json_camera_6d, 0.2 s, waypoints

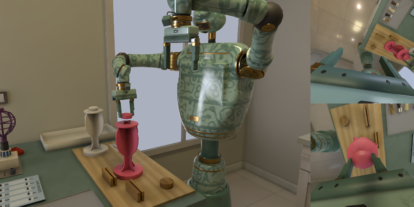R -141 53 1219, 9 99 7, -84 11 -54, 54. L 81 -124 818, -1 98 20, -66 -15 73, 110. Base. Camera 628, 0 -98 -21
{"right": {"position": [-0.141, 0.053, 1.219], "rotation": [0.539, 0.009, -0.842, -0.837, 0.112, -0.535], "gripper": 0.054}, "left": {"position": [0.081, -0.124, 0.818], "rotation": [-0.747, 0.131, -0.652, -0.665, -0.155, 0.731], "gripper": 0.110}, "base": [0.000, 0.000, 0.000]}

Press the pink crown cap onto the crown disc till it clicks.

{"right": {"position": [-0.140, 0.066, 1.222], "rotation": [0.538, 0.000, -0.843, -0.837, 0.117, -0.535], "gripper": 0.044}, "left": {"position": [0.081, -0.124, 0.819], "rotation": [-0.747, 0.138, -0.651, -0.665, -0.156, 0.730], "gripper": 0.110}, "base": [0.000, 0.000, 0.000]}
